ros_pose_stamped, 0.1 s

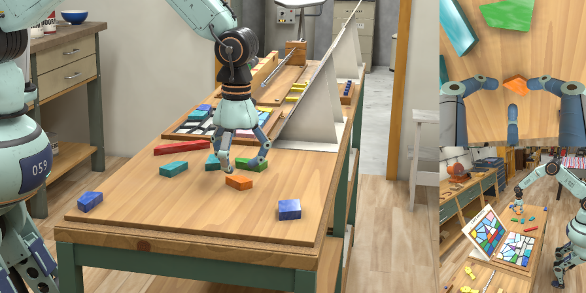R 556 -57 52, 0 0 -100, 79 -61 0, 52, tips 0 -34 135, 29 17 135, -29 17 135. Base. Camera 854 -1368 519, -23 93 -30, 97 25 0
pose: {position: {x: 0.5564, y: -0.0567, z: 0.0521}, orientation: {x: 0.898, y: 0.441, z: -0.003, w: 0.000}}
gripper: {position: 0.0519}
thumb: {thumb_x: 0.0000, thumb_y: -0.0341, thumb_z: 0.1353}
index: {index_x: 0.0292, index_y: 0.0169, index_z: 0.1354}
middle: {middle_x: -0.0294, middle_y: 0.0170, middle_z: 0.1353}
base: {forward: 0.0000, left: 0.0000, turn_left: 0.000}

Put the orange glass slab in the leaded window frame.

pose: {position: {x: 0.5577, y: -0.0587, z: 0.0511}, orientation: {x: 0.898, y: 0.441, z: 0.001, w: 0.002}}
gripper: {position: 0.0521}
thumb: {thumb_x: 0.0000, thumb_y: -0.0342, thumb_z: 0.1356}
index: {index_x: 0.0294, index_y: 0.0171, index_z: 0.1355}
middle: {middle_x: -0.0297, middle_y: 0.0171, middle_z: 0.1354}
